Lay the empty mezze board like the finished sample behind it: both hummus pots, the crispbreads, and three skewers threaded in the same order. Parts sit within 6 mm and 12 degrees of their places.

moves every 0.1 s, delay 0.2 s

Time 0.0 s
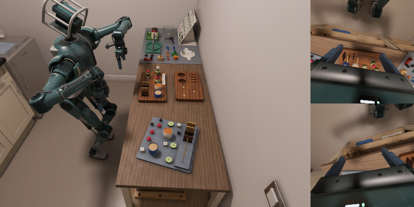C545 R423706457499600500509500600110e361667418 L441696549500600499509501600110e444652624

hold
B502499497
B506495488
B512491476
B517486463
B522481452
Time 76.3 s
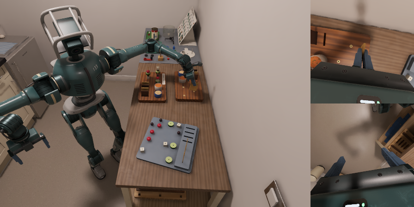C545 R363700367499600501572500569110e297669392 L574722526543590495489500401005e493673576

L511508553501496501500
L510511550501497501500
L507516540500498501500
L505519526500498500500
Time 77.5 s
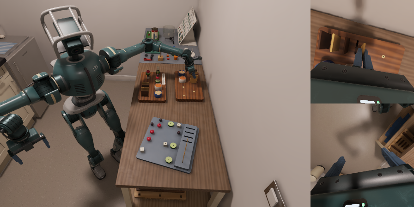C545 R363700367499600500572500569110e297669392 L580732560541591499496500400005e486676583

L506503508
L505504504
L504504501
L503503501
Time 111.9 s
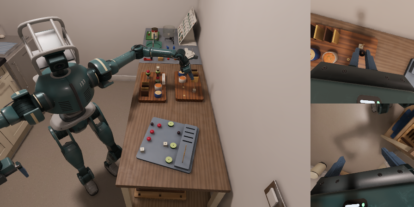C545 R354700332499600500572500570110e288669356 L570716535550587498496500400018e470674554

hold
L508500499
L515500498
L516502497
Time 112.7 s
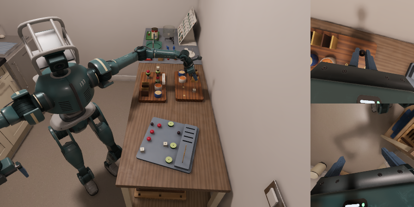C545 R354700332499600500572500570110e288669356 L577717534550587499496500400018e475674550

hold
hold
hold
L500510500
L501520501
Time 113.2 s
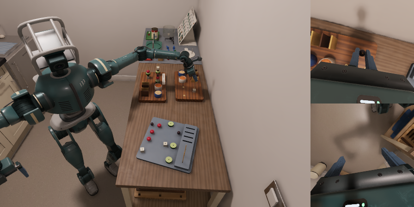C545 R354700332499600500572500570110e288669356 L577719534550587499497501400018e476674549

L501529501
L501534501
L501534501
L501531501
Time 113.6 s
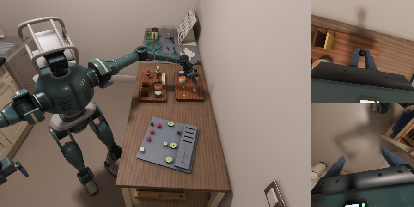C545 R354700332499600500572500570110e288669356 L577728534550587499497501400018e476674549

L501523500
L500513500
L500505500
hold
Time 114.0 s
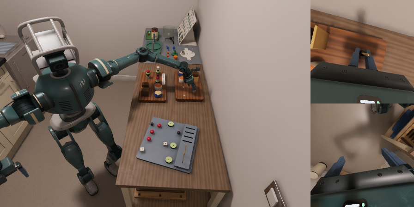C545 R354700332499600500572500570110e288669356 L578739535550587499496501400018e478675547

hold
L500500500500500500513
hold
hold
hold
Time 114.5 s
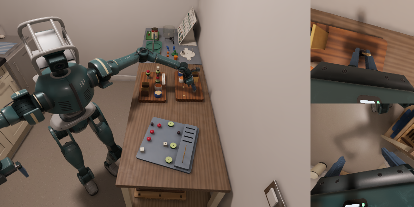C545 R354700332499600500572500570110e288669356 L578740535550586499497501400021e478675547

L499499500
L493494501
L485488500
L478484498
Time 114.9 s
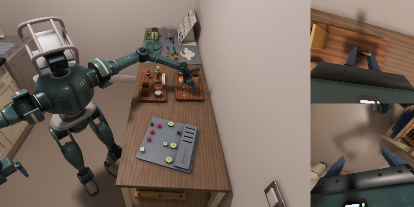C545 R354700332499600500572500570110e288669356 L577740535550586499496501400031e478675547

L473484493
L468489483500501500500
L465497473500502500521
L465500466500502500500
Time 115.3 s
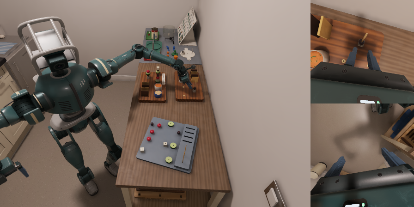C545 R354700332499600500572500570110e288669356 L567734533551586499497501400031e470673554

L466502462500502501500e491498506
L470502458500502501500e499502501
L474502455500502500500e503502498
L478503453499503500500e510501493
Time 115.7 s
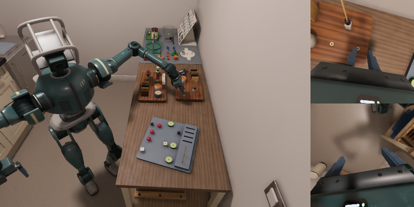C545 R354700332499600500572500570110e288670356 L552734517550586498493501400032e463671559

L481503452e516504489
L483502451500502501500
L484502451500503501500
L484503452500503500500
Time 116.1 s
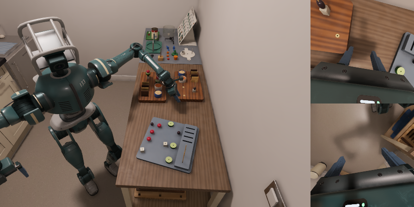C545 R354700332499600500572500570110e288670356 L543734497550586496490500400052e467672557

L483503452500502500500
L483502451500502500500
L484502452500502500500
L484505453500503500500
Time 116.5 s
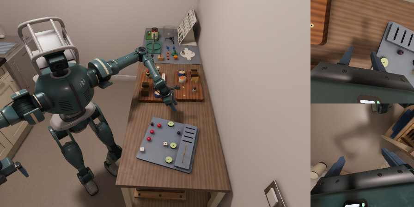C545 R354700332499600500572500570110e288669356 L535736476550586494487501401052e477674548

L485507456500503500500
L490511469
L495513483e509502485
L498509494
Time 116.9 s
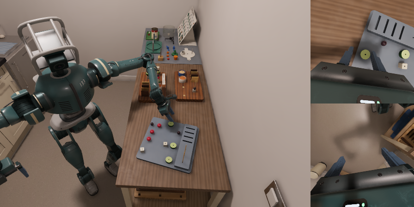C545 R354700332499600500572500570110e288670356 L529738456550586492483501401052e487679535

L499502498
hold
hold
hold
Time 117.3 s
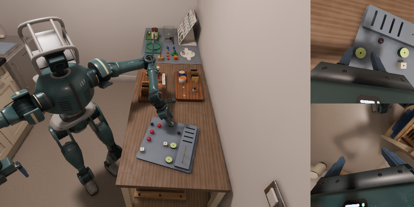C545 R354700332499600500572500570110e288669356 L528741453550586492483501401052e489679530

hold
hold
L501500501
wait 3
L500506500
L500511500500500500497
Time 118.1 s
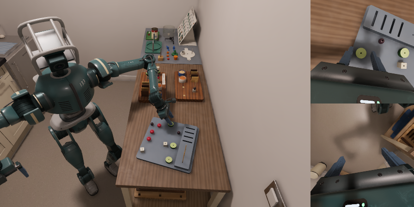C545 R354700332499600500572500570110e288670356 L528741453550586492483501401052e489679531

L500514500
L500514500
L500514500500500500497
L500511500
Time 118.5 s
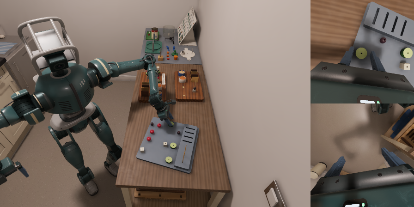C545 R354700332499600500572500570110e288670356 L528745453550586492483501401049e490680530

L499506500
L499502500
hold
L500500500500500500497
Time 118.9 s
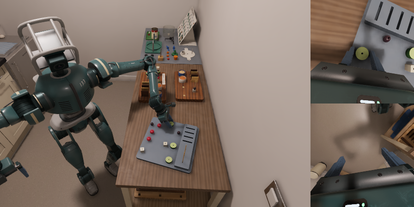C545 R354700332499600500572500570110e288669356 L528750454550586492483501401046e490681529

hold
L500500500500500500497
hold
L500500500500500500497
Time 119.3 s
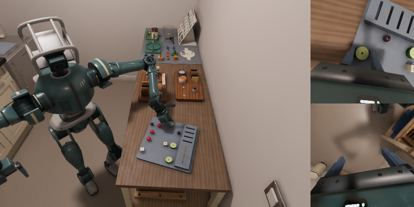C545 R354700332499600500572500570110e288669356 L528750454550586492483501401043e490682529

hold
L500500500500500500497
hold
hold
hold
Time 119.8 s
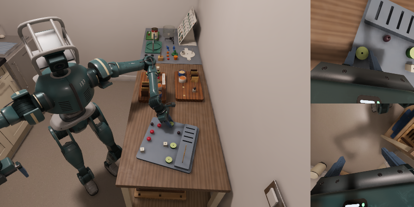C545 R354700332499600500572500570110e288669356 L528750454550586492483501401036e490682529

L500489500
L501479502
L505472510
L509470520500499500500
L513473531
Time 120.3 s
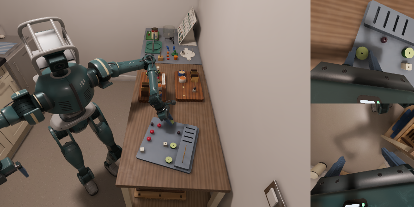C545 R354700332499600501572500570110e288669356 L528744454550586492483501401035e489680530

L517476540500498500500
L520481546500497500500
L521485547
L521487547500498500500
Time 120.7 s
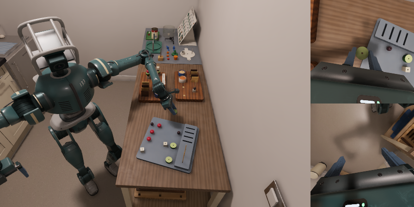C545 R354700332499600501572500570110e288669356 L534733467550586493485501401035e483676541

L520487548500497500500
L520488548500497500500
L521488548e482499516
L521488547500498500500
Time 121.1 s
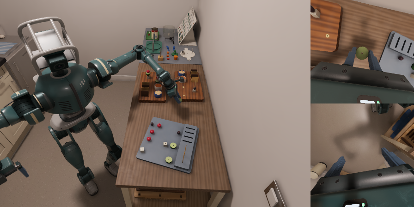C545 R354700332499600501572500570110e288670356 L544726490550586495489500401035e473673552

L521488548500497500500
L521488548
L521488548501498500500
L520488547501497500500
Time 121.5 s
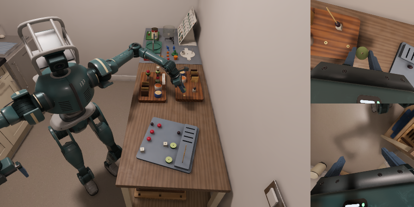C545 R354700332499600500572500570110e288669356 L553721511550587496492500400035e466672558

L521489545
L521492534500498499500e506504497
L520496522
L516499511
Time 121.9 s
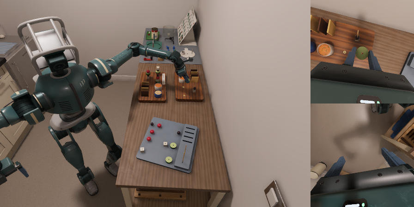C545 R354700332499600500572500570110e288669356 L562716531550587498495501400035e464671559

L511501503
L506501500
hold
L500500500
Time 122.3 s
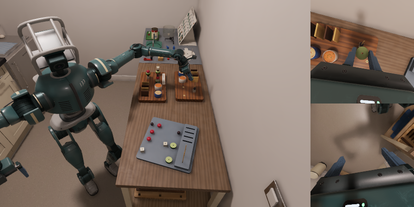C545 R354700332499600500572500570110e288669356 L568716535550586498496500400035e468673556

hold
L501500500
L507500500
L514500499
L519500498
L519501498
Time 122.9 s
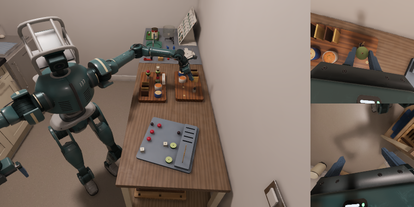C545 R354700332499600500572500570110e288669356 L569716535551586499496501400035e469673555

L514503499
L508504499
L503505500
L501505500
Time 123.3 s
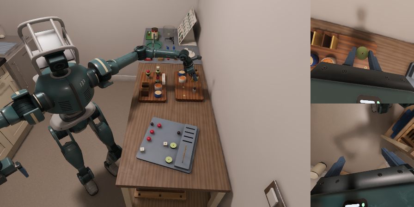C545 R354700332499600500572500570110e288669356 L577717535550586499496501400035e475673550

L500503500
L500501500
hold
hold
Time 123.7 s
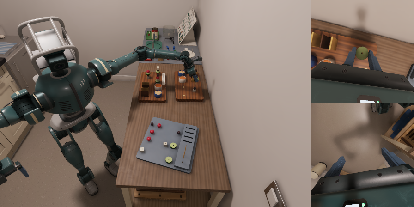C545 R354700332499600500572500570110e288669356 L578719534551586499496501400035e476674549

L500507500
L500515500
L500523501
L500527501
L500526501
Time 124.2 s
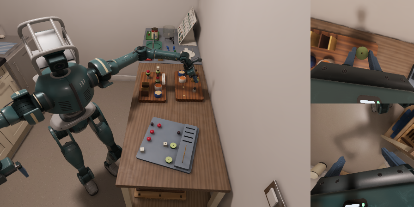C545 R354700332499600500572500570110e288669356 L578722534551586499496501400035e476674549

L501522500
L500516500
L500510500
hold
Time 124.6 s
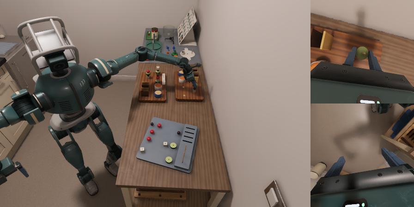C545 R354700332499600500572500570110e288669356 L578733535551586499496501400035e477674548

hold
hold
L500500500500500501513
hold
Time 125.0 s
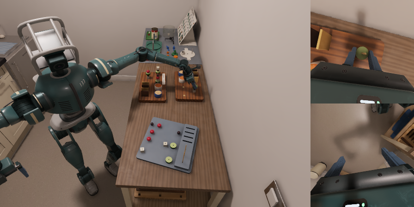C545 R354700332499600500572500570110e288669356 L578735535551586499496501400035e477674548

L500500500
hold
L499499500
L492493501
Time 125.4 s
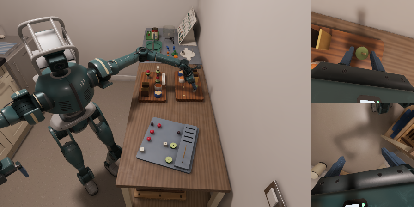C545 R354700332499600500572500570110e288669356 L578735535550587499496501400048e477675548

L485487500
L480484497
L477486491
L473492479500501500500e482498515
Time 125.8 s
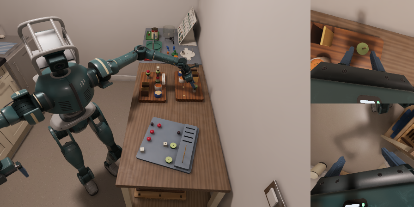C545 R354700332499600500572500570110e288669356 L574732535550587499496501400048e474673551

L470498468500502500494
L470501460
L470503458500502500500
L469504457
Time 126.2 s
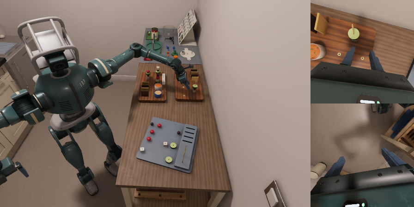C545 R354700332499600500572500570110e288669356 L561728524551586498495501400042e467672557

L469504457499502501500
L470504457499503501500
L470504457
L469504456500502500500e510506494
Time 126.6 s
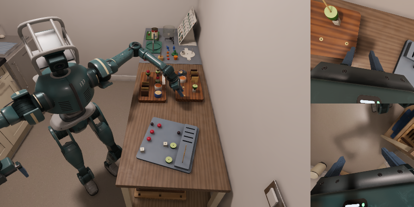C545 R354700332499600500572500570110e288669356 L548730505550586496492500400042e465671558

L469503456500502500500
L470503457500502500500
L470504457500502501500
L469504457500502501500
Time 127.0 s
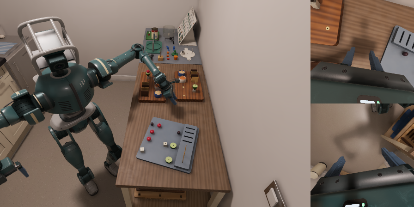C545 R354700332499600500572500570110e288669356 L536731489551586495489500401042e470672555

L469504457500502500500
L470504457500502500500
L471506458500503500500
L472509461
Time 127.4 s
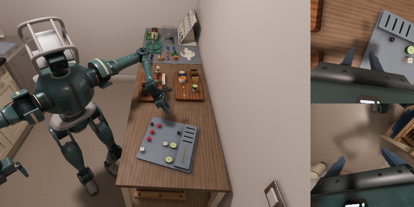C545 R354700332499600500572500570110e288669356 L523733470550586493486500401042e479675546

L476512467
L485515478500501500500e513507477
L493517490e506504488
L498510497e502502496
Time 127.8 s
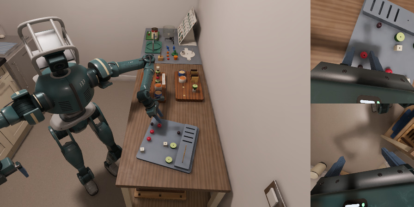C545 R354700332499600500572500570110e288669356 L510737452550586492484501401042e489680532

L499504499
hold
hold
L500505500
L500511499500500501497
